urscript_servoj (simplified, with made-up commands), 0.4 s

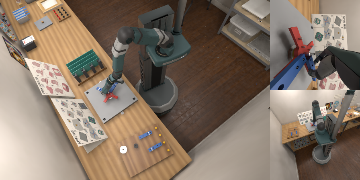R joints 88 49 118 -37 -50, 63 -556 884, -45 -38 -81, 64 -77 1, 10, tips 15 29 124, 15 63 125, 6 45 63. Torso joints 720. Base. Camera 728 -453 2100, -41 10 -90, 40 91 -8
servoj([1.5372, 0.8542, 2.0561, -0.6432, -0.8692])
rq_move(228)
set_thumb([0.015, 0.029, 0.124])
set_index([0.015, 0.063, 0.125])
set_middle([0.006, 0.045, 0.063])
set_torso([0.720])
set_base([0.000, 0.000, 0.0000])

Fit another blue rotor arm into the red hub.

servoj([1.5394, 0.8648, 2.0446, -0.6399, -0.8734])
rq_move(234)
set_base([0.000, 0.000, -0.0005])
